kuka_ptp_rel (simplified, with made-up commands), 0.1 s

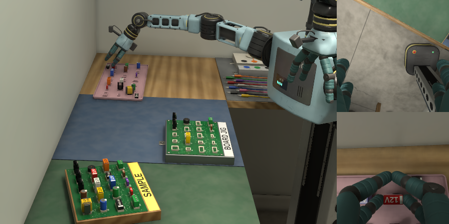R joints 109 84 -113 45 -77 54 -104, 461 -774 56, 51 -25 -82, -46 -89 -1, 0, tips 19 -8 130, 19 5 131, -19 21 131, -19 -20 131. L joints 168 47 -146 72 -51 115 -81, 403 401 355, 0 0 -100, 0 -100 0, 112, tips 19 66 131, 19 -66 131, -19 -66 131, -19 66 131. Torso joints 631. Base. Camera 1200 1217 755, -42 -81 -40, -90 44 5

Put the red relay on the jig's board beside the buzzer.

R: PTP_REL {A1 2.73, A2 1.73, A3 1.79, A4 6.62, A5 -8.24, A6 3.84, A7 9.64}
